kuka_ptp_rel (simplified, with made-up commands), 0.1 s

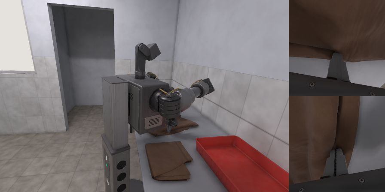R joints 98 -9 -122 112 -50 -6 17, 358 27 19, -1 10 -100, 17 -98 -10, 2. L joints 91 30 -115 96 -70 15 74, 458 241 18, -30 -5 -95, -94 -16 31, 0. Torso joints 715. Base. Camera -361 -717 638, 50 81 -30, 85 -52 4

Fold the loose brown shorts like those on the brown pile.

R: PTP_REL {A1 0.17, A2 1.56, A3 0.38, A4 1.03, A5 0.80, A6 -0.27, A7 -0.75}
R: GRIP(0.5)
